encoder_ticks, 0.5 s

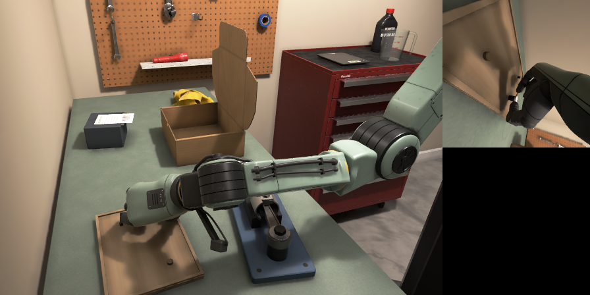R joints -8 32 65 -50 -68 1, 773 -79 28, -7 -75 -66, 100 -7 -3, 16, tips 23 31 129, 23 79 130, 8 52 87, -13 48 78. Torso joints 652. Base. Camera 778 497 490, -23 -85 -47, -97 25 1
1952,2417,2784,1481,1271,2064,16,23,31,129,23,79,130,8,52,87,-13,48,78,652,0,0,2048

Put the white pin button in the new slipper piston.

1968,2409,2821,1544,1266,2045,16,22,32,128,23,80,130,8,52,89,-13,48,79,652,0,0,2048
